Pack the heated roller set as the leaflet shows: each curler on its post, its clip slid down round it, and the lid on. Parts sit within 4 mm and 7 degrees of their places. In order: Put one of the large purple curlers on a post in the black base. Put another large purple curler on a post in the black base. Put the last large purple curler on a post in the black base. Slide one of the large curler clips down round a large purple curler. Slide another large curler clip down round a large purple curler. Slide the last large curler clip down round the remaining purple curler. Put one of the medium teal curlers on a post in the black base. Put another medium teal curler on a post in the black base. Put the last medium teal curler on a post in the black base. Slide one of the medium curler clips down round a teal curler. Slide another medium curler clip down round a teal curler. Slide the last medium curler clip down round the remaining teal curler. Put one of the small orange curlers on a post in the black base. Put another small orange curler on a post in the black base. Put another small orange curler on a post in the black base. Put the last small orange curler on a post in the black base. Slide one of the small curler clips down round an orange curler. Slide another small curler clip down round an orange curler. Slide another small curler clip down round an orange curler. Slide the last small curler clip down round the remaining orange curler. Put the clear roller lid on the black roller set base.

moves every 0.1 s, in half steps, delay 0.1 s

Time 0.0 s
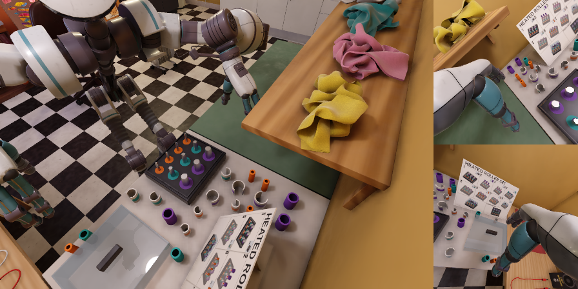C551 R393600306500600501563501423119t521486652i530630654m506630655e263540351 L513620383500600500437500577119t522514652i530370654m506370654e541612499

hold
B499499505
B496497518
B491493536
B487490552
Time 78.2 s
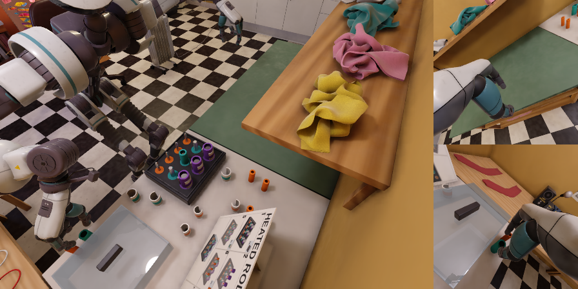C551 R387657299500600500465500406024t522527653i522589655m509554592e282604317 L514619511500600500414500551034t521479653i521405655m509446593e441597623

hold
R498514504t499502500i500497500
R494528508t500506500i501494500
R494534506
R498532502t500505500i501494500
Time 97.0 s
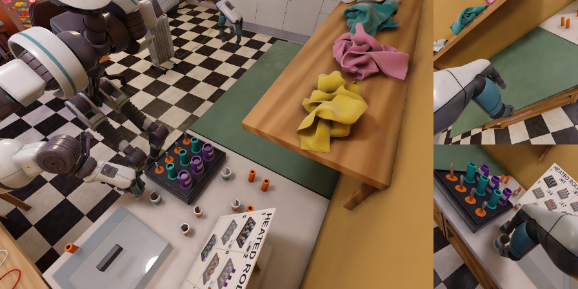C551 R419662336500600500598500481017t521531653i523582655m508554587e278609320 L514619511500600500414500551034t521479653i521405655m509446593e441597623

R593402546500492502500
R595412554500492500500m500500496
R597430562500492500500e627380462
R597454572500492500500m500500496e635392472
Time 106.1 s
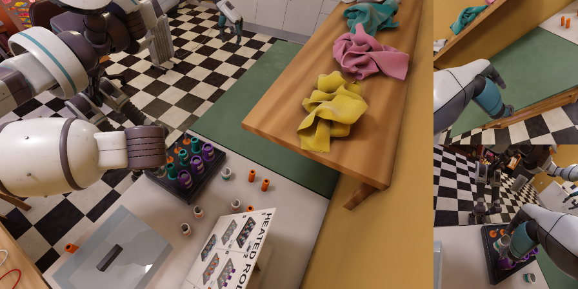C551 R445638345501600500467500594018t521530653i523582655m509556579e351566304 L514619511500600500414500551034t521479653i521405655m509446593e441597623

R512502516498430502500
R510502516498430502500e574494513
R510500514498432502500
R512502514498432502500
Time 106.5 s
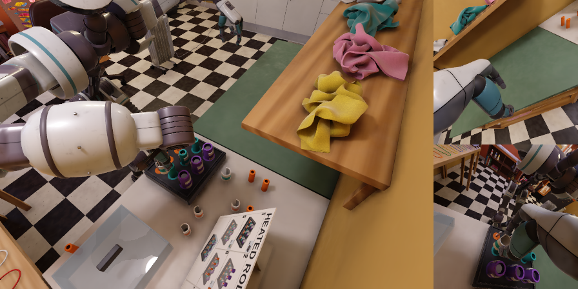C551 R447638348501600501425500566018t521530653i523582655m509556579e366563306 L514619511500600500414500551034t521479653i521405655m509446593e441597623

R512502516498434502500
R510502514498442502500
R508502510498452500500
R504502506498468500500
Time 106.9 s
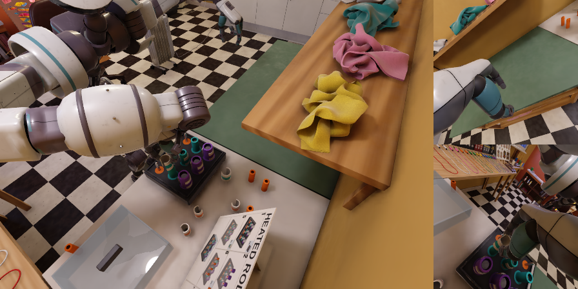C551 R449638351500600501403500526018t521530653i523582655m509556579e377561309 L514619511500600500414500551034t521479653i521405655m509446593e441597623

R502504504498480500500
R500504502t502512498
R500504500
R500502500
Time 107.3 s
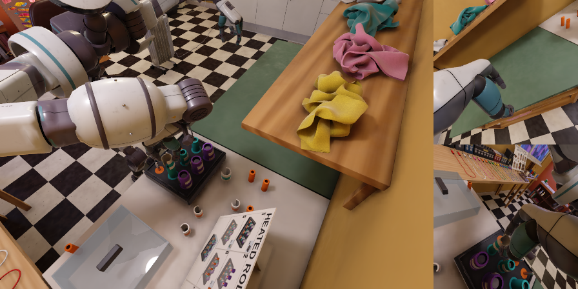C551 R450639352500600500400500509018t521530653i523582655m509556579e380560311 L514619511500600500414500551034t521479653i521405655m509446593e441597623

R500502500
hold
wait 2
R500504502
R498508506502500500500
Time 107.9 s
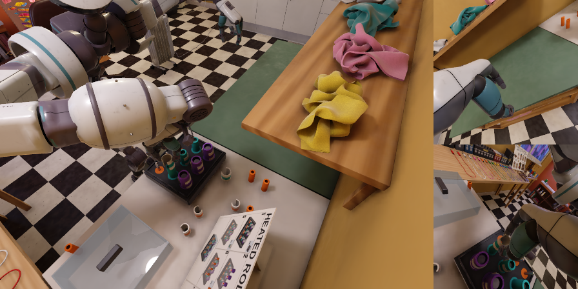C551 R450639352500600500400500509018t522531653i523582655m509556579e380561311 L514619511500600500414500551034t521479653i521405655m509446593e441597623

R498510508
R498510506
R500510504
R500510502
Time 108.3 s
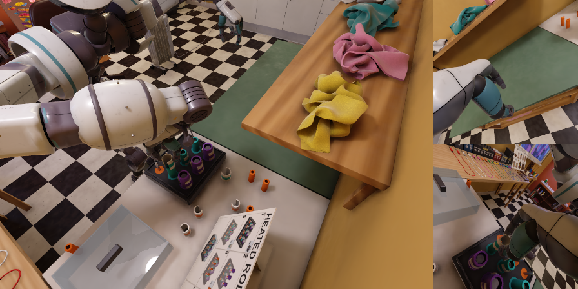C551 R449641353500600501400500509018t522531653i523582655m509556579e381561311 L514619511500600500414500551034t521479653i521405655m509446593e440597623

R500512500
R500516500
R500526500e506522496
R500534500e506522496
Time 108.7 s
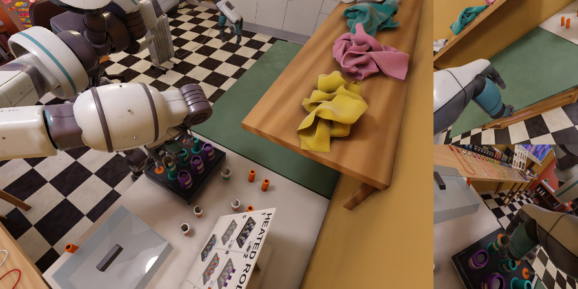C551 R449644353500600501400500509018t522531653i523582655m509556579e381562310 L514619511500600500414500551034t521479653i521405655m509446593e441597623

R500542500e506522496
R500540500
R500538500
R500532500
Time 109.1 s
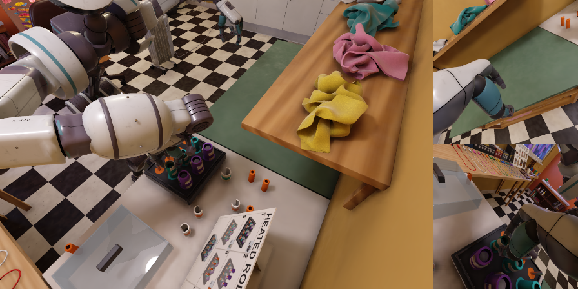C551 R449652353500600501400500509018t522531653i523582655m509556579e383567310 L514619511500600500414500551034t521479653i521405655m509446593e441597623

R500526500
R500518500
hold
hold
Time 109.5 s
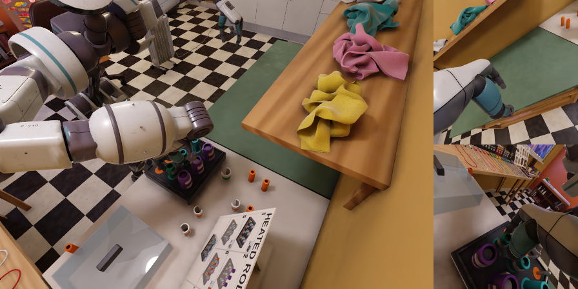C551 R449657353500600501400500509018t522531653i523582655m509556579e384569309 L514619511500600500414500551034t521479653i521405655m509446593e441597623

Rt502509498i501491498
Rt500503499i500497499
R500500500t500499500i500501500
hold
Rt500499500i500501500
R500498500502502500500i500501500
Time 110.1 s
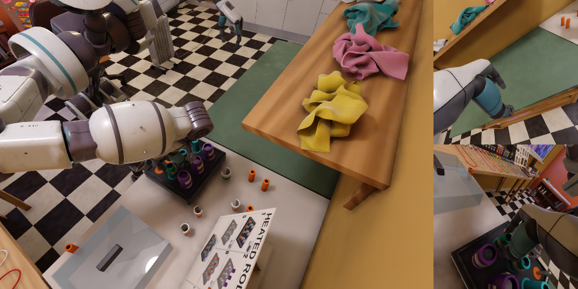C551 R449657353500600501400500509020t522529653i523583655m509556579e384569309 L514619511500600500414500551034t521479653i521405655m509446593e441597623

R504482500502506500500t500497500i500503500
R508462500502514500500t500494500i499508500m500499504
R518442500502528500500t500494500i499508500m500499508
R526434498504542500500t500497500m500498509
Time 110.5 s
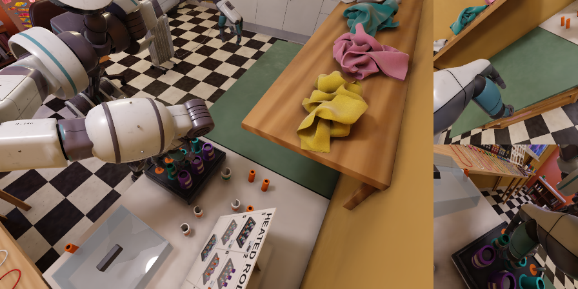C551 R451652353500600502401500517027t522525653i523589655m509555581e383568309 L514619511500600500414500551034t521479653i521405655m509446593e441597623

R534452499506554498500i499502500m500500508
R538476497508564498500m500500506
R540496497508568496500
R542500497506568494500
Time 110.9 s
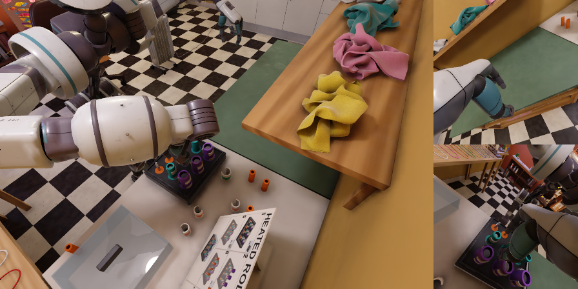C551 R458643353502600505416499555030t522523653i522592655m509554591e381565309 L514619511500600500414500551034t521479653i521405655m509446593e441597623

R540500499506568494500
R540500499506568492500
R540502499504568490500
R540500501504568490500
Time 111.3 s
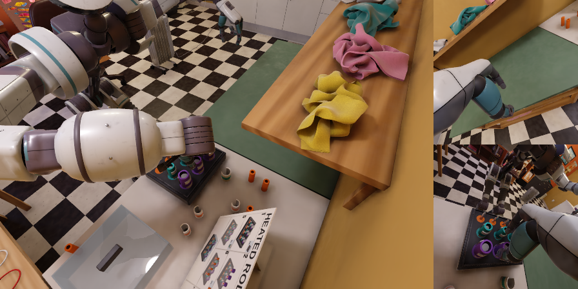C551 R467643353509599505453499588030t522523653i522593655m509554592e375567307 L514619511500600500414500551034t521479653i521405655m509446593e441597623

R538500501504568490500
R538502501502568490500
R540502501500570490500
R542500503500568488500
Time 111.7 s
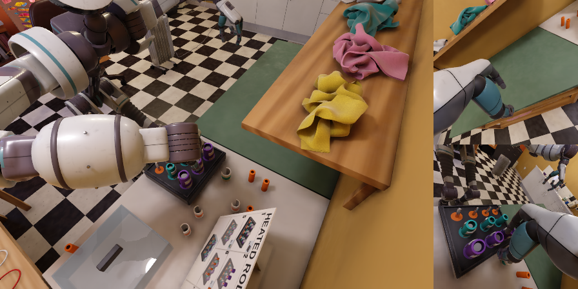C551 R476644354515599500500500600030t522523653i522593655m509554592e367566306 L514619511500600500414500551034t521479653i521405655m509446593e441597623

R540500503498568488500
R540498505496568490500
R540498505496566490500
R540500507496564490500
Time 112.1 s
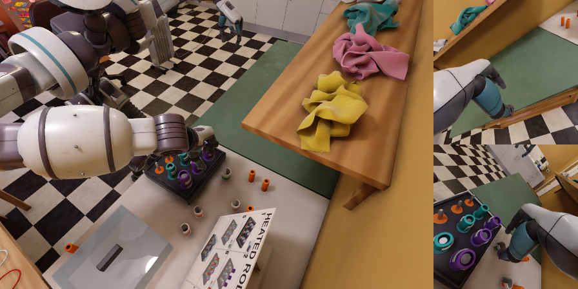C551 R485644354517598489548501587030t522523653i522593655m509554592e362560307 L514619511500600500414500551034t521479653i521405655m509446593e441597623

R534506505496554492500
R528510505494542494500e543400555
R524512502494536494500
R520514502496534494500e566390585
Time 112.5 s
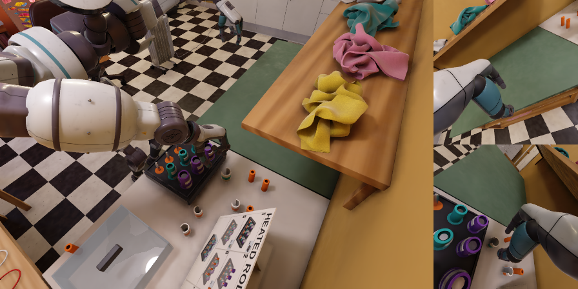C551 R492645354515597480577501564030t522523653i522593655m509554592e368541315 L514619511500600500414500551034t521479653i521405655m509446593e441597623

R516516502496528496500e553430563
R512520504496522498500e535478529
R512524502496520500500e524512500
R514524500498520498500e512536478
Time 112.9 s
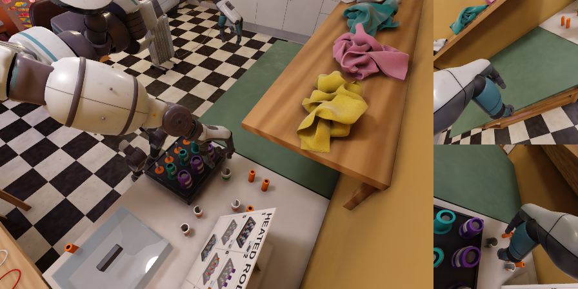C551 R495649355513596475588500547030t522523653i522593655m509554592e379528327 L514619512500600500414500551034t521479653i521405655m509446593e441597623

R514522500498520498500e507550468
R514528500496520498500e507564462
R518542502496524498500e511590452
R516548502498522498500e513598454
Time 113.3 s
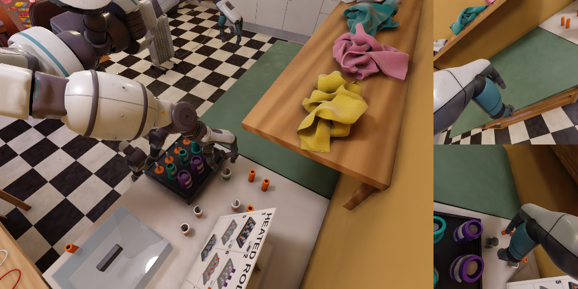C551 R498654354509595472594501533030t522523653i522593655m509554592e382537322 L514619511500600500414500551034t521479653i521405655m509446593e441597623

R508536498498514498500e505574466
R502520498e496546478
R500508502e492530484
Re492522488
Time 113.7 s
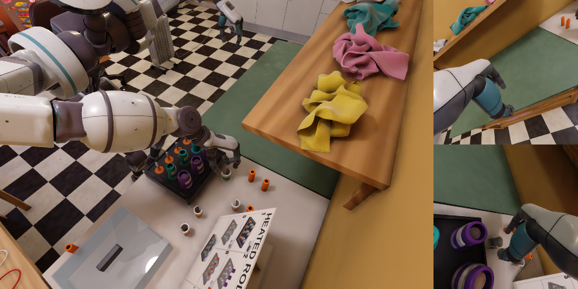C551 R500661354507595470597500524030t522523653i522593655m509554592e383552315 L514619511500600500414500551034t521479653i521405655m509446593e441597623

hold
hold
hold
hold
R502512498500502500500t500503500i501496500e498524490
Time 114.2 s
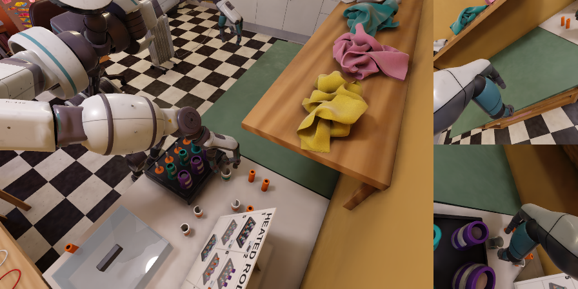C551 R500661354508595470597500525030t522523653i522593655m509554592e383555313 L514619511500600500414500551034t521479653i521405655m509446593e441597623

R504526496500504500500t500505500i501494500e498548482
R502536496i501494500e504546486
R502532498t499504500i500494500e504528492
R500518500t499504500i500494500
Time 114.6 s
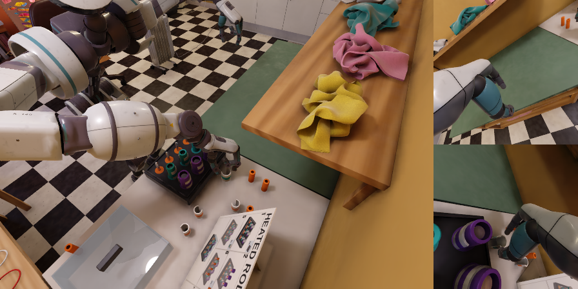C551 R500666354507595470597500523024t522527653i523587655m509554592e383562311 L514619511500600500414500551034t521479653i521405655m509446593e440597623

Rt500504500i501494500
Rt500504500i500497500
R500500500i501495499
Rt501508498i501491497m500500497
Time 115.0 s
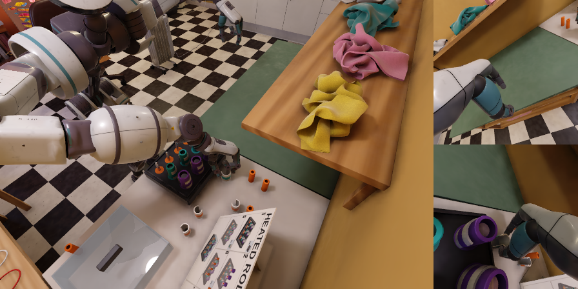C551 R500668354507595470597500523019t521529653i523583655m509554592e383563311 L514619511500600500414500551034t521479653i521405655m509446593e441597623

R500498500t501511497i502487496m500499496
R496482504500494500500t501512497i501489497
R492462508500486500500t501513498i501489498m500500496
R484432514500474500500m500500496
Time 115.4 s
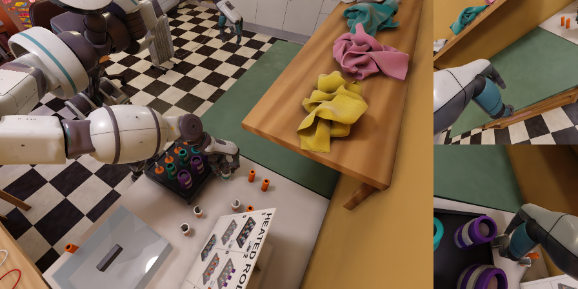C551 R500667354508595470597500525017t521530653i523581654m509553589e383562311 L514619511500600500414500551034t521479653i521405655m509446593e441597623

R476412520500462500500m500500496e452430511
R472410523500456502500i502488497m500500496e448428513
R470422523500456502500e452446511
R474432522502456502500m500500496e452492493
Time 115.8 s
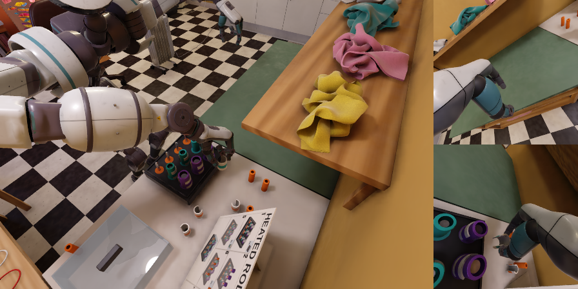C551 R495651358515595472588500548017t521531653i523582655m509553584e374550313 L514619511500600500414500551034t521479653i521405655m509446593e441597623

R472450523502452502500e449554467
R470466525502448502500t502512497m500501498e455594455
R466482525502444502500e467596461
R463492529502438502500m500502499e482578474
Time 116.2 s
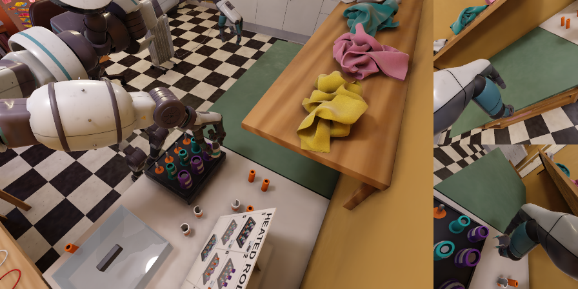C551 R490639364524595478566501575017t521531653i523582655m509554580e363556308 L514619512500600500414500551034t521479653i521405655m509446593e440597623

R461500533502436502500e494566482
R461502533502434502500
R461504533500434502500
R463502533500434502500e528542497
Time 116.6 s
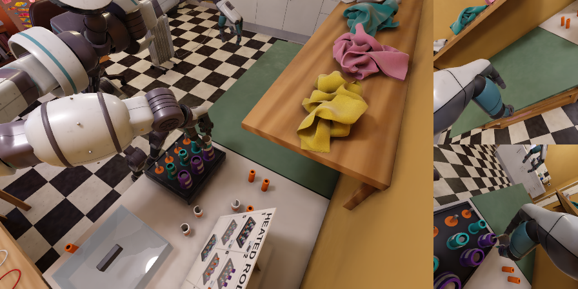C551 R482638371531595491526500596018t521531653i523582655m509556579e361570304 L514619511500600500414500551034t521479653i521405655m509446593e441597623

R463502533502434504500e536540499
R465504533502434504500
R469502529500440502500
R474504526500450502500
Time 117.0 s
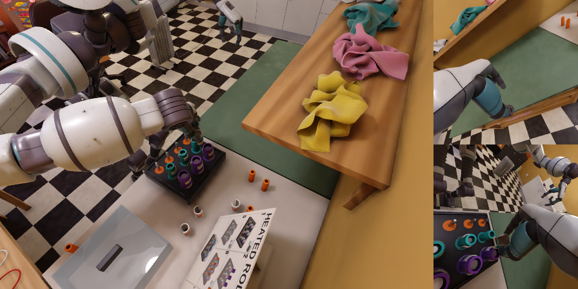C551 R474638378531595507479500598018t521531653i523582655m509556579e367577303 L514619511500600500414500551034t521479653i521405655m509446593e441597623

R482504520500464504500
R488506512500478504500
R494506506500488502500
R498506502
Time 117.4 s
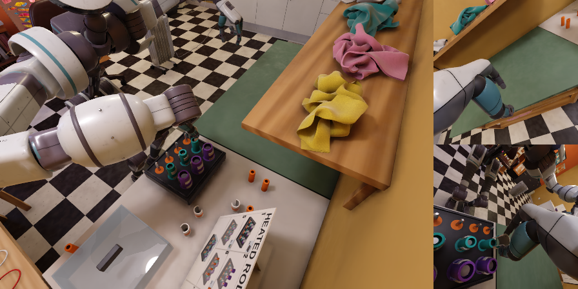C551 R470638382528595515453500588018t521531653i523582655m509556579e372579304 L514619511500600500414500551034t521479653i521405655m509446593e441597623

hold
hold
hold
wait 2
R502508500500504500500
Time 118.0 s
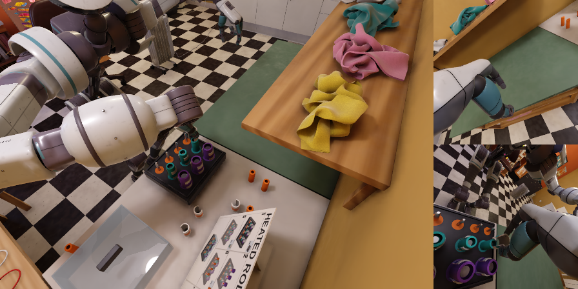C551 R469639382527595515451500587018t521531653i523582655m509556579e373579304 L514619511500600500414500551034t521479653i521405655m509446593e441597623

R504516500502506500500
R502516498
R502512498
R500512500
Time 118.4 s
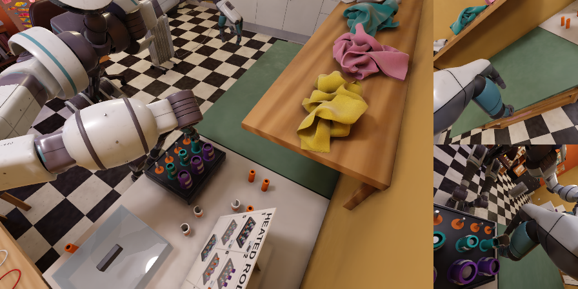C551 R470642382527595515454499589018t521531653i523582655m509556579e373580304 L514619511500600500414500551034t521479653i521405655m509446593e441597623

R500518502500502500500
R500528500
R500536500
R500540500
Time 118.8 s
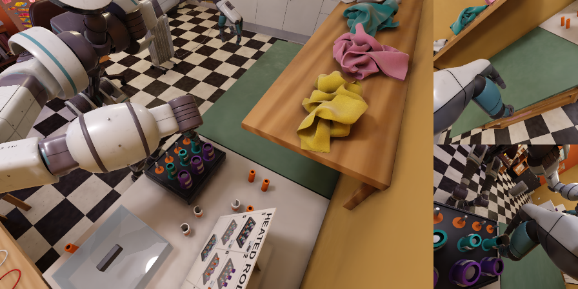C551 R470646382527595515454499589018t521531653i523582655m509556579e373581304 L514619511500600500414500551034t521479653i521405655m509446593e441597623

R500540500
R498538500e500524498
R498534500
R500526500
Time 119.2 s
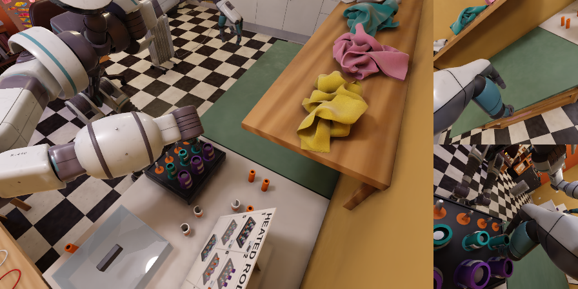C551 R470655382527595515454499589018t521531653i523582655m509556579e374585304 L514619511500600500414500551034t521479653i521405655m509446593e441597623

R500518500
R500508500
hold
hold
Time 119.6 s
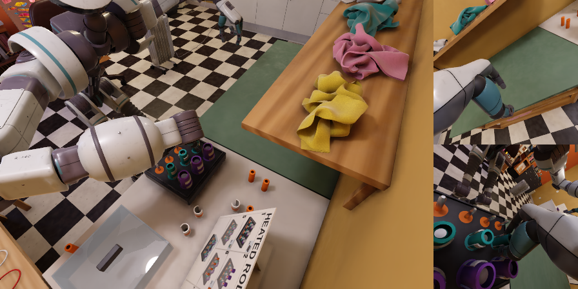C551 R470657382528595515454499589018t521530653i523581655m509556579e374587304 L514619511500600500414500551034t521479653i521405655m509446593e441597623

hold
R500502500t501506499i500494499
R500500500t500499500i500499500
Ri500501500
hold
Rt500499500i500501500
R502498500i500501500
R506482498500506500500t500495500i499505500m500500501
R510462494500514502500i499507499m500499506
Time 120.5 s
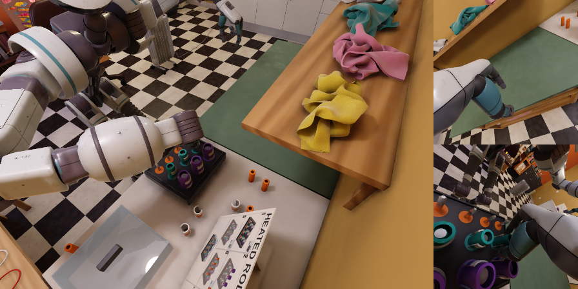C551 R470657382527595515454499589022t521528653i523584655m509556579e374587304 L514619511500600500414500551034t521479653i521405655m509446593e441597623

R520440488498528504500t500497500m500500507
R530432485498542506500t501500500i500502500m500500507
R540450479498556506500t500501500m500500507
R546478475500564508500t500502500m500499506
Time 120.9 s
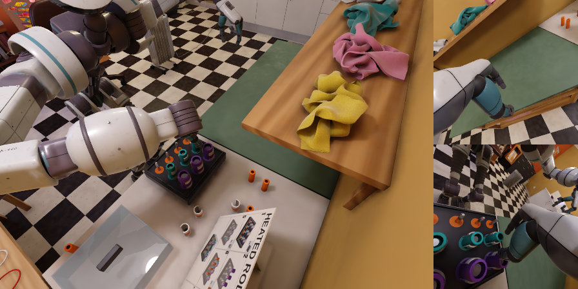C551 R474646380527596509473499596028t521524653i522590654m509555586e372581304 L514619511500600500414500551034t521479653i521405655m509446593e440597623

R550494473502568508500m500500503
R551500471502568506500m500500502e494472504
R551500471502568506500e500470506
R550500473502568506500
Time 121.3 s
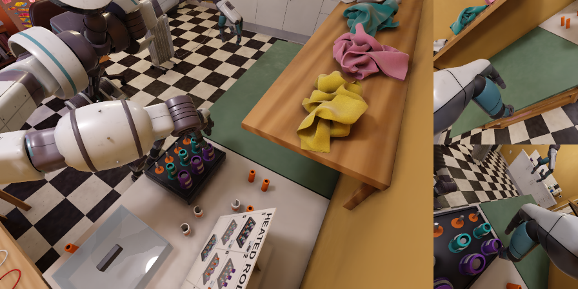C551 R484644374521598497521499598026t521526653i522590655m509555591e371574305 L514619511500600500414500551034t521479653i521405655m509446593e441597623

R550498473502568504500
R551500471504568504500
R553498469504568504500
R553500469504568504500
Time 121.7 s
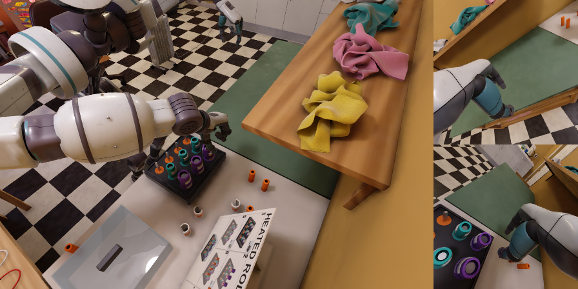C551 R495644368512599490565500576026t521526653i522590655m509554592e373563308 L514619511500600500414500551034t521479653i521405655m509446593e441597623

R551498469506568502500
R551500469506568502500e541434541
R551500469506568502500e540474525
R551502469506568500500e536520505
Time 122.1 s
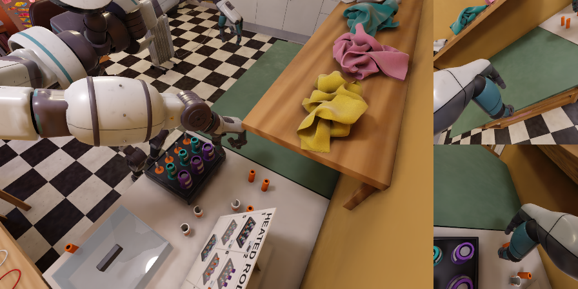C551 R505644361503600491594500535026t521526653i522590655m509554592e382548316 L514619511500600500414500551034t521479653i521405655m509446593e441597623

R551510467506570498500e534554491
R551518465504570498500e540576487
R549530467504566498500e544584489
R545542471504560496500e546566499
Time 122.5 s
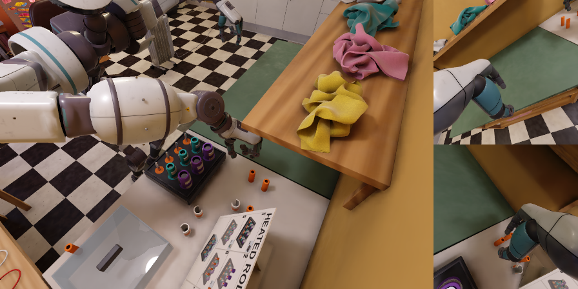C551 R516645355499600497599501486026t521526653i522590655m509555592e389557315 L514619511500600500414500551034t521479653i521405655m509446593e441597623

R534548479502548496500e542558503
R522546486500534498500e536556503
R510536492500518498500e522544500
R504522498500508498500
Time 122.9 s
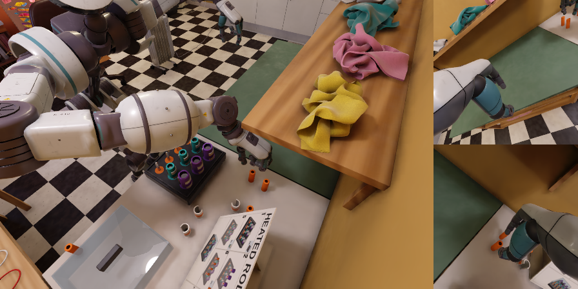C551 R523654350499600500588501452026t521526653i522590655m509555592e398570315 L514619511500600500414500551034t521479653i521405655m509446593e441597623

R500510500498502500500
R500504500
hold
R500502500
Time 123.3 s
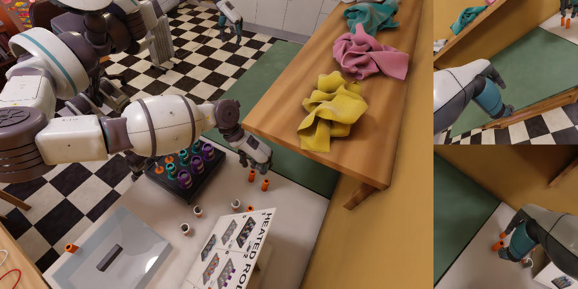C551 R524656350500600500586500449026t521526653i522590655m509555592e399573315 L514619511500600500414500551034t521479653i521405655m509446593e441598623

hold
hold
R500514498t500503500i500496500
R498528496t500504500i500494500
R498538496t500504500
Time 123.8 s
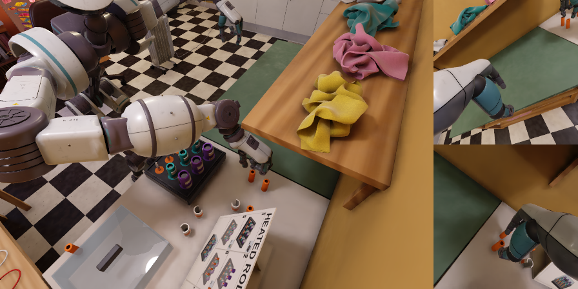C551 R524657350500600500586500449025t521527653i522589655m509555592e400573315 L514619511500600500414500551034t521479653i521405655m509446593e441598623

R498532498t500504500i501494500
R500520500t500504500i501494500
Rt500504500i501494500
R500500500t500504500i501495500
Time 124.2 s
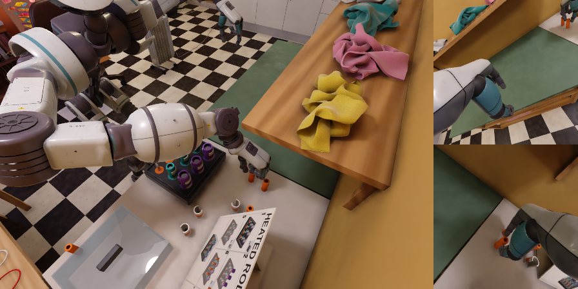C551 R524664349500600500586500449016t522532653i523581655m509555592e400576315 L514619511500600500414500551034t521479653i521405655m509446593e441598623

Rt500504500i501495500
Rt500504500i501495500
Rt500504500i500495500
Rt500502499i500497499
